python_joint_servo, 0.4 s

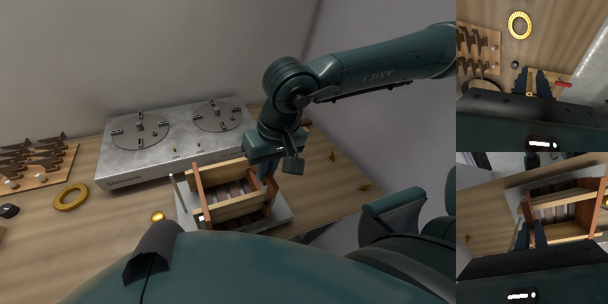R joints 114 54 -109 137 -80 81 -99, 302 -178 986, 0 0 -100, 0 100 0, 11. L joints 115 70 -108 91 98 -96 -70, 450 431 1037, 0 0 -100, -100 1 0, 18. Torso joints 390. Base. Head -18 48. Camera 105 -24 1317, 64 -21 -74, -31 -95 0
right.servo_j([1.985, 0.935, -1.895, 2.398, -1.394, 1.406, -1.734])
right.gripper.move(0.011)
left.servo_j([2.014, 1.226, -1.887, 1.594, 1.718, -1.673, -1.226])
left.gripper.move(0.018)
torso.move(0.390)
base.move(0.000, 0.000, 0.000)
head.move(-0.314, 0.836)

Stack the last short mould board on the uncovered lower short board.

right.servo_j([1.959, 0.935, -1.911, 2.403, -1.433, 1.390, -1.728])
right.gripper.move(0.000)
left.servo_j([2.014, 1.226, -1.887, 1.593, 1.718, -1.673, -1.226])
